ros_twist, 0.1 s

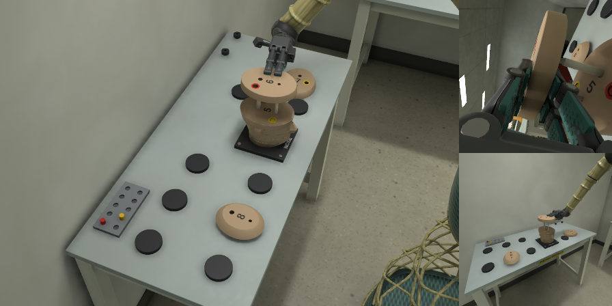R 723 -200 1019, -9 100 0, 0 0 -100, 22. Base. Camera 483 945 1932, 21 -65 -73, -95 -31 0

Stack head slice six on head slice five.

twist: {linear: {x: 0.000, y: 0.002, z: -0.025}, angular: {x: 0.00, y: 0.00, z: 0.00}}
gripper: {position: 0.000}
cmd_vel: {linear: {x: 0.000, y: 0.000}, angular: {z: 0.00}}
